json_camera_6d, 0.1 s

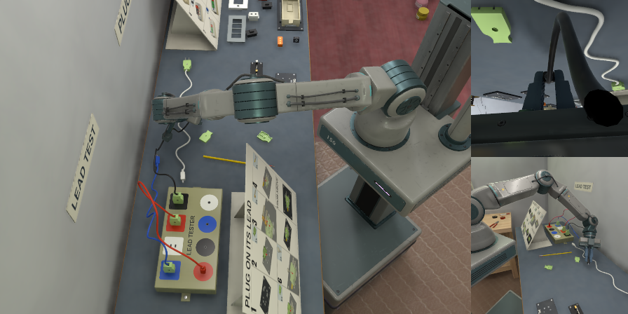R -117 -146 1508, 36 -6 93, -87 -39 30, 13. Base. Camera 1238, -1 -54 -84
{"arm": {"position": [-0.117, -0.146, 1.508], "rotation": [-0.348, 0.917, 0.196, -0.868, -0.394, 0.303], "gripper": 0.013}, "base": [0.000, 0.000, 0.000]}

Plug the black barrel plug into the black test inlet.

{"arm": {"position": [-0.118, -0.148, 1.502], "rotation": [-0.349, 0.924, 0.158, -0.871, -0.382, 0.308], "gripper": 0.000}, "base": [0.000, 0.000, 0.000]}
